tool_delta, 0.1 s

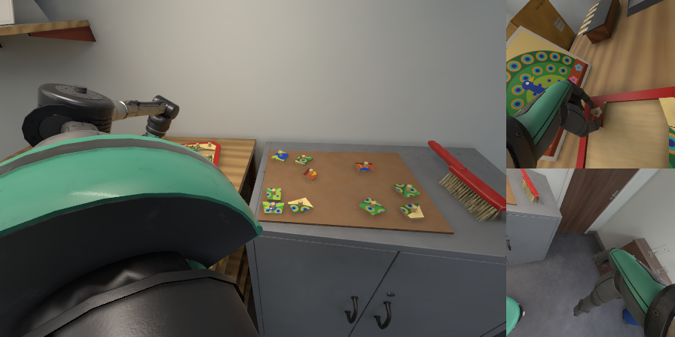R 397 154 -206, 0 100 -1, 87 0 50, 96, tips 15 -12 123, 21 106 124, 4 106 125, -13 107 122, -28 104 102. L -388 423 604, -2 100 0, 87 2 49, 19, tips 15 -22 124, 15 -68 126, 7 -43 71, -10 -41 64, -22 -40 57. Base. Head 60 35. Camera 1359, -4 60 80, 100 7 0

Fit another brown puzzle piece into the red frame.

Rt500500500i500500500r500500500 L500500500500500500503t500502500i500500500m500500503r500500502l500500501 B500500500 E500500
